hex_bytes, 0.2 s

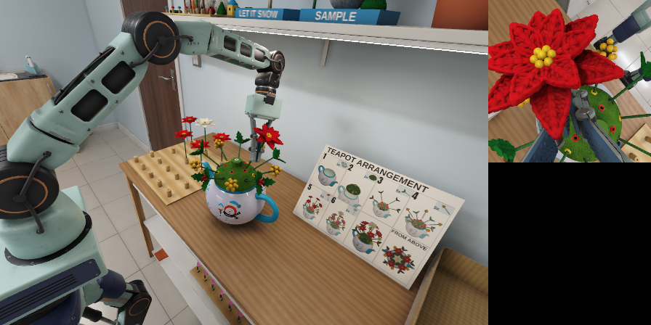R 49 368 623, -12 90 -42, -92 -26 -30, 2. Base. Camera 666, 2 53 84, 100 -4 0

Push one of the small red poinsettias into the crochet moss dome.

80B80B81480C7E7811FFF800800800
